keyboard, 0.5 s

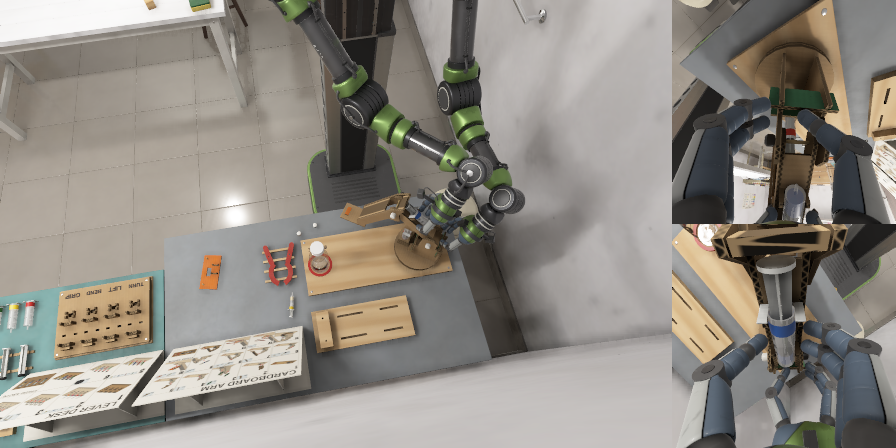R 242 1049 429, -28 95 12, 39 0 92, 37, tips 0 -27 145, 12 29 147, -12 26 146. L 332 1144 411, -39 91 16, -40 -1 -92, 30, tips 0 24 145, 12 -23 146, -12 -23 146. Base. Camera 2096, -1 93 37, 100 1 0

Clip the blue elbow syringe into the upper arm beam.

R> a11 r46 s36 k2 e5 l2 x1 index 0 -3 0 L> d4 r27 s6 k1
